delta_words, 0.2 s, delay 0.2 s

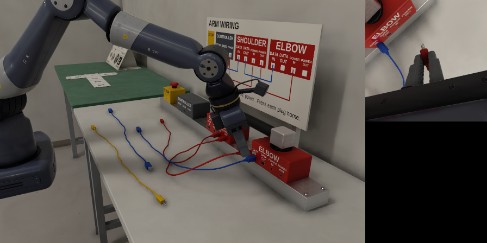R 146 324 658, 38 93 1, 4 -1 -100, 12. Base. Camera 467, 0 36 93, 100 0 0

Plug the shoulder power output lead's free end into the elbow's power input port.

R right 33 down 58 away 44 ccw 22 close 12 B500500500
